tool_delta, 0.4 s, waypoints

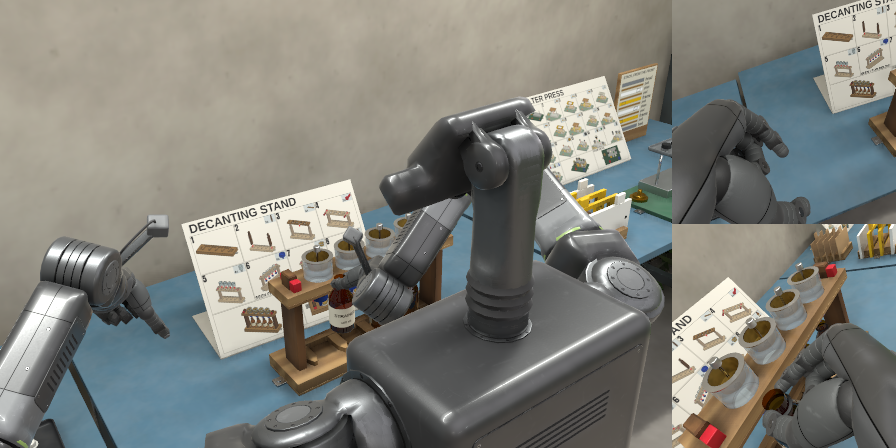R -13 649 1055, -64 50 59, 68 0 74, 10, tips 15 28 124, 15 61 126, 6 45 63, -11 43 56, -22 42 51. L -289 563 818, 35 91 23, 55 0 -84, 26, tips 15 -18 124, 15 -75 126, 6 -43 74, -10 -41 66, -22 -39 59. Base. Camera 910, -2 45 89, 100 4 0

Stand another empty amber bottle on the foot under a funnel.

R417507541506499497490t501511497i502489496m500500500r500500500l501499500 L500500500500500500499t500500500i501500500m500500500r500500500l500500500 B500500500
